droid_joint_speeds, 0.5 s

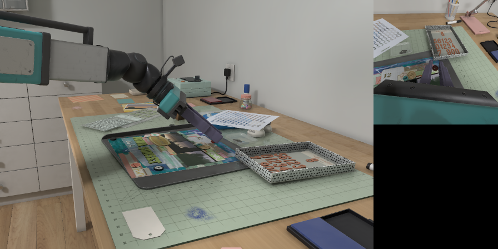R joints -71 81 115 -46 -53 -113, 449 670 73, 71 29 -64, 38 -92 0, 20. Torso joints 574. Camera 698 -136 336, -37 89 -27, 93 38 0

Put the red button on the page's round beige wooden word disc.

[-0.12, -0.10, 0.059, -0.01, 0.20, -0.07, 0.87, 0.000]
